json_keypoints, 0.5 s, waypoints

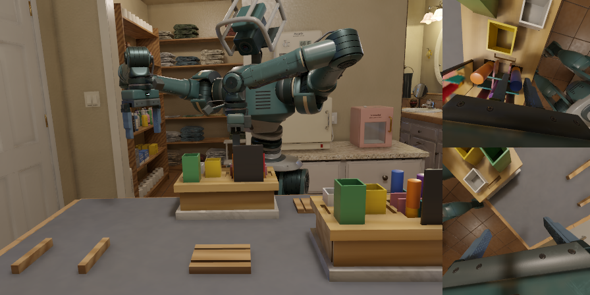R 518 -157 245, 0 0 -100, 100 1 0, 110. L 375 72 165, 0 -1 -100, -91 -42 0, 31. Base. Camera 1238 494 365, -86 -47 -18, -47 88 -4
{"right": {"points": [517.3, -157.3, 364.8, 452.6, -157.6, 244.6, 582.6, -156.0, 245.0]}, "left": {"points": [375.3, 72.9, 285.1, 352.2, 60.8, 165.2, 398.8, 82.4, 165.1]}, "base": [0.0, 0.0, 0.000]}

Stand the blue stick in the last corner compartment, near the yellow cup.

{"right": {"points": [517.7, -157.5, 365.1, 452.7, -157.2, 245.1, 582.7, -155.8, 245.2]}, "left": {"points": [372.9, 112.2, 368.7, 325.9, 89.8, 249.2, 418.6, 132.3, 248.3]}, "base": [0.1, -0.3, 0.000]}
